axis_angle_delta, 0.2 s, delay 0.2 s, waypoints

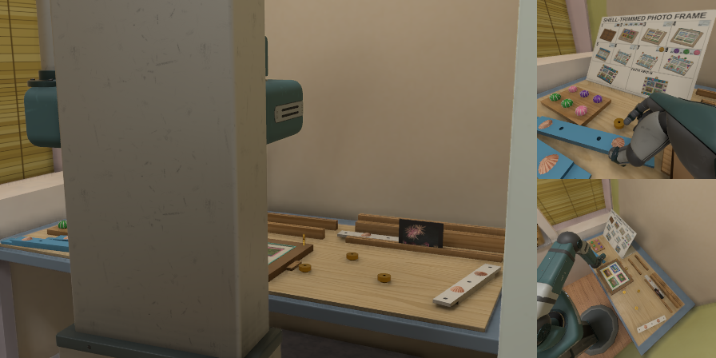R 488 442 855, -4 61 -79, 100 6 0, 30, tips 15 16 124, 15 78 125, 6 44 74. Base. Camera -751 -404 1259, 91 37 -19, 37 -93 -1

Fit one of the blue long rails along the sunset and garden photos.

position: -0.8 6.0 1.1; rotation: -0.01 0.01 1.00 4.5; gripper: 3.1; thumb: 0.0 0.0 0.0; index: 0.0 0.1 0.0; middle: 0.0 0.0 0.0
base: 0.0 0.0 0.0
